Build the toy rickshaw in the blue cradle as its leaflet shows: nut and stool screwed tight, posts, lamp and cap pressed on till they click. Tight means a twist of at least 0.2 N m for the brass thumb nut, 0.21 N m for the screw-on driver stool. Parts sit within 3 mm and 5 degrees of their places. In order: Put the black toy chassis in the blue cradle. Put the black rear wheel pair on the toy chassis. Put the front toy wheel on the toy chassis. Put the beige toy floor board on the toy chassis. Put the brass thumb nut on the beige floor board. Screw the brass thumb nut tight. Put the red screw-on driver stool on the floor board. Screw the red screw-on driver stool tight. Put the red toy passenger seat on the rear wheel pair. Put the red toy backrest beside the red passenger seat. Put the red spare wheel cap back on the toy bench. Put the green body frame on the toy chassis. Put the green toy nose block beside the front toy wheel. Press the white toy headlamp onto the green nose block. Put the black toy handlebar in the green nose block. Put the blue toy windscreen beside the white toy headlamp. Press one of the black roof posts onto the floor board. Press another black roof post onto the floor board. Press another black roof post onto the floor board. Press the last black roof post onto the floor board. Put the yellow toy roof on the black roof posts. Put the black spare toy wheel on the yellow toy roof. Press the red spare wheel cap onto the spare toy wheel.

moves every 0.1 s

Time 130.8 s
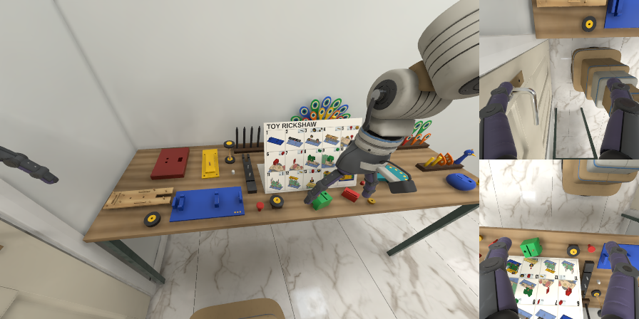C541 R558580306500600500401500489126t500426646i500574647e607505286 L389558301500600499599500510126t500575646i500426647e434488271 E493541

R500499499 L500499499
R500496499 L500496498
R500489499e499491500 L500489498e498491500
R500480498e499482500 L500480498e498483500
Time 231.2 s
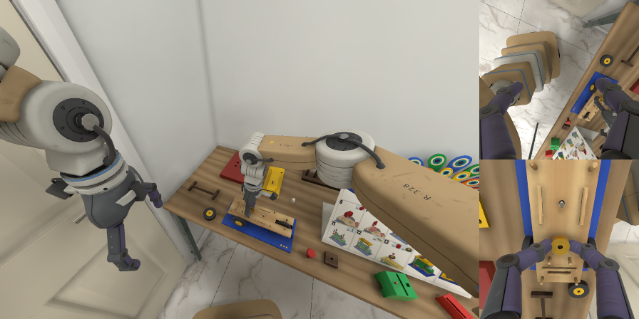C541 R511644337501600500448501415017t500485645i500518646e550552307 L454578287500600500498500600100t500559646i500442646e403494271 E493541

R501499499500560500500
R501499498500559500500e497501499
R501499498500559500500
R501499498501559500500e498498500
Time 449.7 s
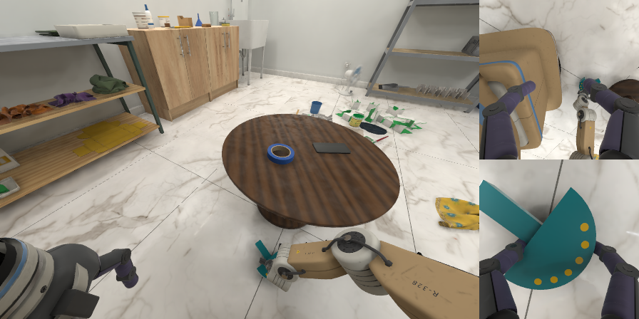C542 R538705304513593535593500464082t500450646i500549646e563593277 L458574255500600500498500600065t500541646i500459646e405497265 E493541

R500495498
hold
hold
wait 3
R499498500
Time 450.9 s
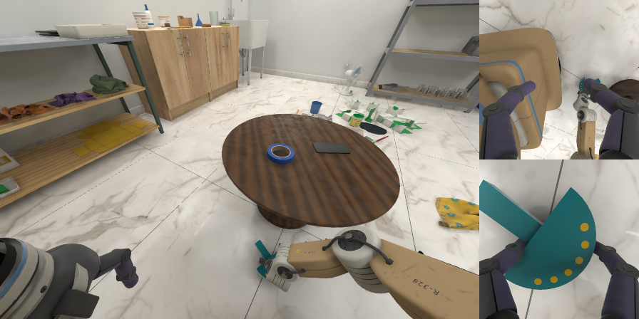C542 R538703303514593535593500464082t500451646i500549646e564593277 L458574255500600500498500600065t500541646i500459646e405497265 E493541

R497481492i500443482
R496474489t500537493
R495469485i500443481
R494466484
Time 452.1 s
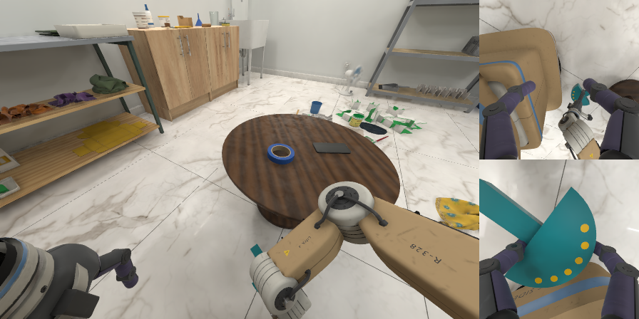C542 R529662283511593535593503464081t500451646i500548646e551569291 L458574255500600500498500600065t500541646i500459646e405497265 E493541

R500454483494504501500e475444510
R501453485492505503500e490438511
R502452487489506504500e504433510
R502451487488506505500e516432508
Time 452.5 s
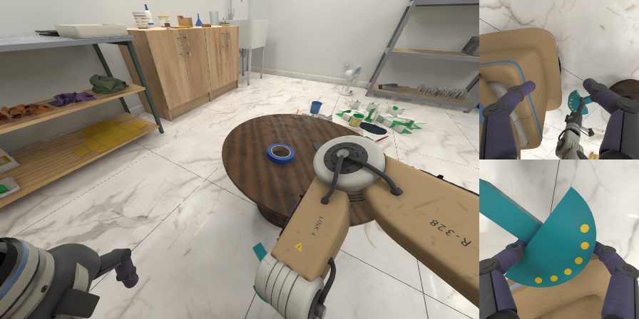C542 R530643277508597525591503458081t500451646i500548646e545544295 L458574255500600500498500600065t500541646i500459646e405497265 E493541

R503453486487507505500e530445506
R502451486487507505500e538453503
R502452488488507504500e544458502
R502453489489508504500e542460496
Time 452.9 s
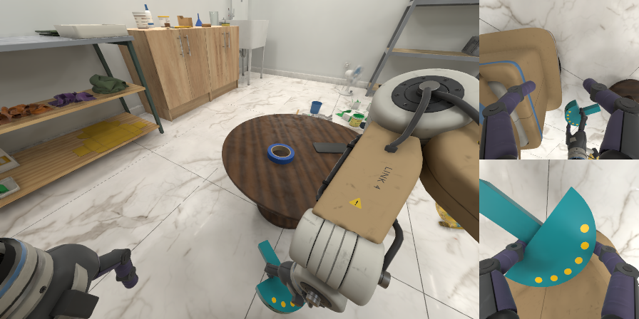C542 R530624271503600509586502449081t500451646i500548646e558523296 L458574255500600500498500600065t500541646i500459646e405497265 E493541

R501459492492508503500e534468493
R500466495495508502500e523475491
R499473496497507500500e506455480
R499474496498507500500e484422452
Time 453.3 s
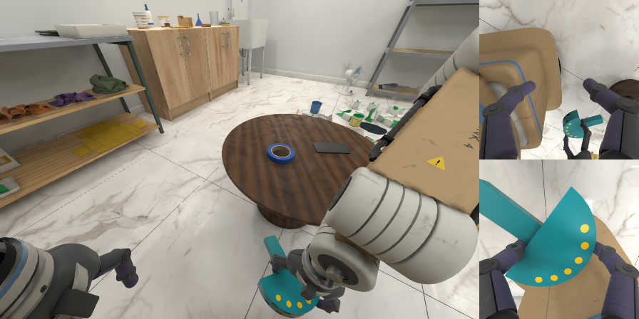C542 R530611269500600501580501440081t500451646i500548646e566508292 L458574255500600500498500600065t500541646i500459646e405497265 E493541

R499476498499508500500e470414431
R499474502500509501500e486443445
R499475503499508501500e511476476
R499472501499509501500e531495498
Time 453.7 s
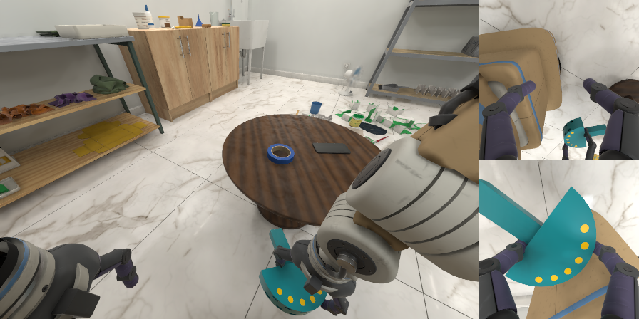C542 R531602269500600500573500431080t500451646i500548646e561484272 L458574255500600500498500600065t500541646i500459646e405497265 E493541

R500465499500512500500e540500502
R501459499500514500500e543502501
R501458499500514500500e538503500
R500462499500513500500e528504500
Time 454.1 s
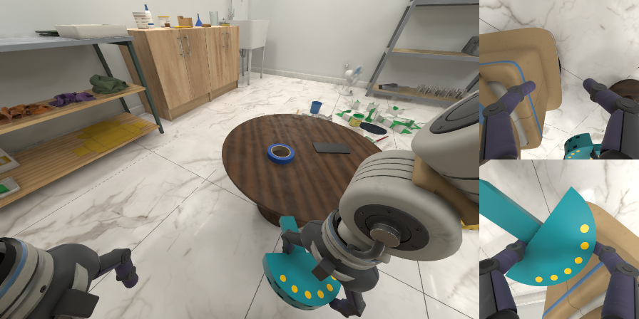C542 R531587269499600500560501420080t500451646i500548646e577483271 L458574255500600500498500600065t500541646i500459646e405497265 E493541

R500472499500509500500e517506502
R499483500500506499500e508505504
R500492500e501503503
Re499501502
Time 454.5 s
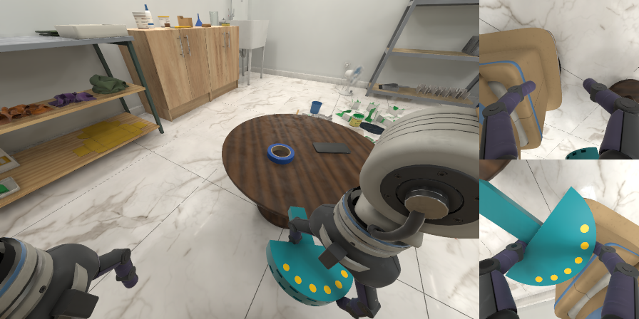C542 R531579269500600500551500414080t500451646i500548646e582484271 L458574255500600500498500600065t500541646i500459646e405497265 E493541

hold
hold
B500499500
B499497501
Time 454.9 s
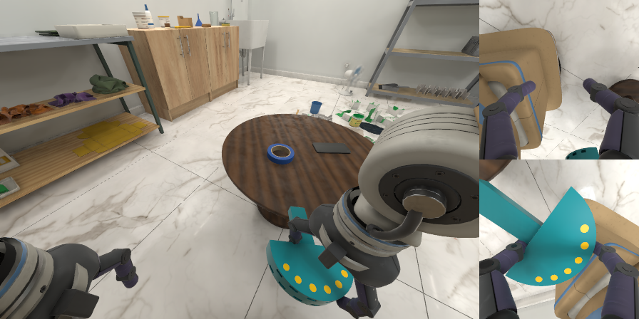C542 R531579269500600500551500414080t500451646i500548646e582484271 L458574255500600500498500600065t500541646i500459646e405497265 E493541

B499492502
B498488503
B498483504
B497478505
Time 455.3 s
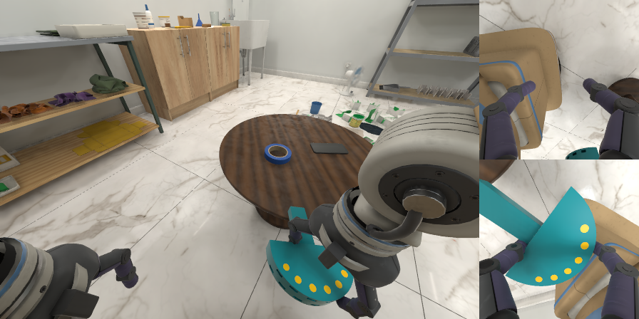C542 R531579269500600500551500414080t500451646i500548646e582484271 L458574255500600500498500600065t500541646i500459646e404497265 E493541

B496473507
B495469508
B495466508
B495460509
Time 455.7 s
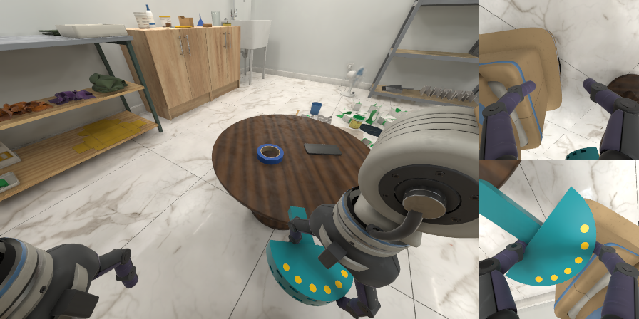C542 R531579269500600500551500414080t500451646i500548646e581484271 L458574255500600500498500600065t500541646i500459646e403497265 E493541

B495457510
B494453512
B493450512
B493445513
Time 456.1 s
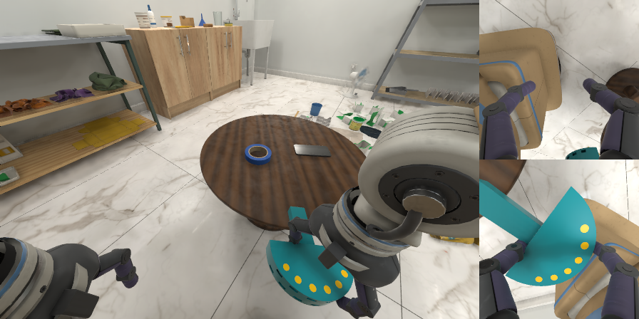C542 R531579269500600500551500414080t500451646i500548646e580484271 L458574255500600500498500600065t500541646i500459646e402497265 E493541

B492441514
B492438515
B492437515
B492434516
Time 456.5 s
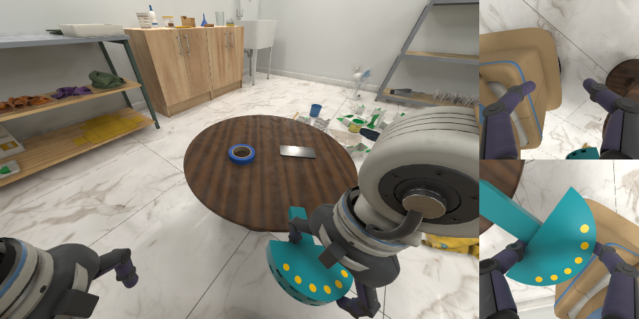C542 R531579269500600500551500414080t500451646i500548646e579484271 L458574255500600500498500600065t500541646i500459646e402497266 E493541

B491432517
B491430517
B491427518
B490425518
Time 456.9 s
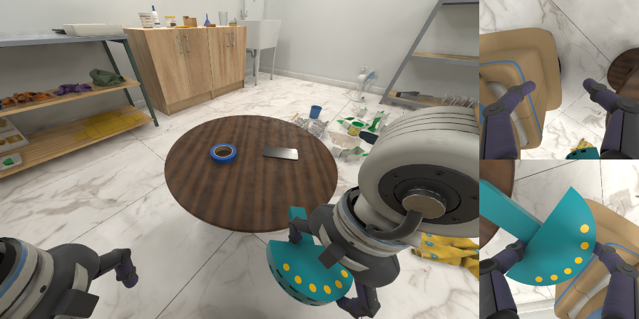C542 R531579269500600500551500414080t500451646i500548646e579484271 L458574255500600500498500600065t500541646i500459646e401497266 E493541

B490425518
B490422519
B490421519
B490421519
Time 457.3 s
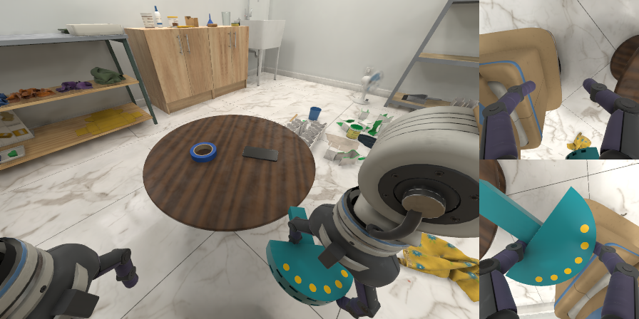C542 R531579269500600500551500414080t500451646i500548646e579484271 L458574255500600500498500600065t500541646i500459646e401497266 E493541

B490421519
B490421519
B490422519
B491422519
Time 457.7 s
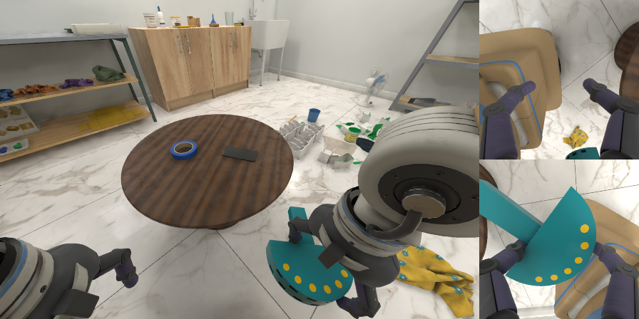C542 R531579269500600500551500414080t500451646i500548646e579484271 L458574255500600500498500600065t500541646i500459646e401497266 E493541

B491422519
B490421519
B490424518
B490424518
